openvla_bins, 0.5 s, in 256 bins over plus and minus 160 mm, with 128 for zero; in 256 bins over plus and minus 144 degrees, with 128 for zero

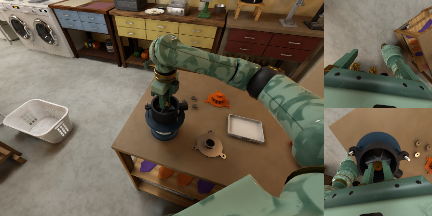R 12 -19 547, 1 67 74, 50 -64 57, 25. L -508 76 222, 0 67 74, 92 -29 26, 110. Base. Head -23 48. Camera 573, 0 -67 -74

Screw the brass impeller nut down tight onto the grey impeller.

128 128 128 128 166 170 1 128 128 128 128 128 128 255 128 128 128 128 128
